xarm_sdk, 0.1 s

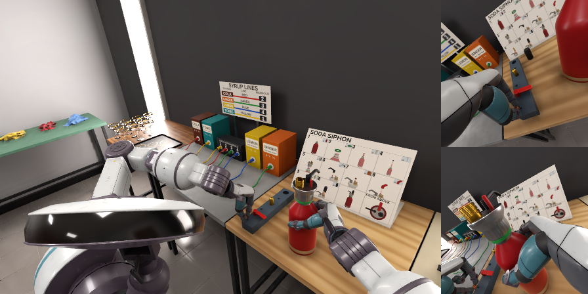R 688 -4 989, -1 86 -50, 100 1 0, 85, tips 22 5 153, 30 110 154, 6 111 155. L 620 207 915, 0 0 -100, -98 -17 0, 0, tips 21 -43 153, 24 -70 155, 9 -54 84. Base. Camera 117 -340 1577, 55 72 -43, 76 -65 -11
right.set_servo_cartesian([687.6, -3.5, 989.0, 179.6, -59.8, 90.9])
right.set_gripper_position(609)
right.move_thumb(21.8, 4.6, 153.5)
right.move_index(30.2, 109.5, 154.5)
right.move_middle(6.4, 111.0, 154.6)
left.set_servo_cartesian([619.8, 207.4, 915.4, -179.9, -0.2, -79.9])
left.set_gripper_position(0)
left.move_thumb(20.8, -42.6, 153.5)
left.move_index(24.3, -70.1, 155.1)
left.move_middle(9.0, -54.0, 84.1)
base.move(0.0, 0.0, 0.0)

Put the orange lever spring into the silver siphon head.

right.set_servo_cartesian([687.5, -3.8, 989.1, 179.5, -59.9, 90.9])
right.set_gripper_position(503)
right.move_thumb(22.5, 35.4, 151.4)
right.move_index(29.2, 89.9, 153.6)
right.move_middle(6.5, 99.3, 154.2)
left.set_servo_cartesian([619.9, 206.5, 946.3, -179.9, -0.2, -79.9])
left.move_thumb(22.1, -48.4, 152.2)
left.move_index(25.2, -64.4, 153.3)
left.move_middle(9.1, -53.8, 84.6)
